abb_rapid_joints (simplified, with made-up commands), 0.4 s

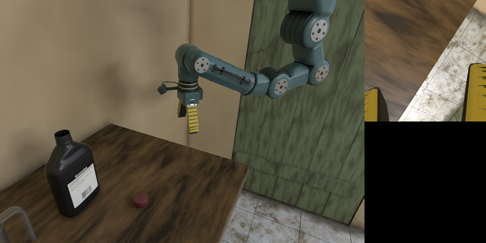R joints -3 -29 95 49 0 -115 3, 363 -44 991, 0 0 -100, 0 -100 0, 92. Torso joints 341. Base. Camera 602 614 1389, -28 -83 -48, -95 31 1
MoveAbsJ [-2.7,-28.7,95.1,48.8,-0.2,-115.2,2.7], v10, fine, tool0;
g_MoveTo 91.9;
Set_torso [341.3];
Set_base [0.0,0.0,0.0];

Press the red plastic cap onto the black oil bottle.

MoveAbsJ [-2.7,-28.9,95.2,49.0,0.0,-115.2,2.7], v200, fine, tool0;
Set_base [60.2,-60.5,11.1];
